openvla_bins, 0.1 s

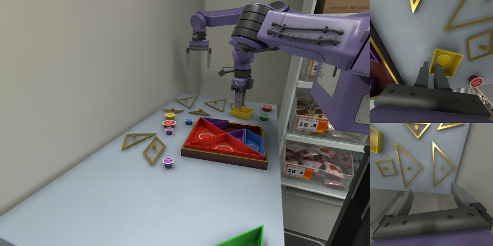R 70 -302 1072, -1 92 40, -100 -5 8, 94. L 240 -83 905, 4 89 46, 61 -38 70, 18. Base. Camera 355, 1 -92 -40

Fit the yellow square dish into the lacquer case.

128 128 128 128 128 128 255 128 129 129 128 128 128 49 128 128 128
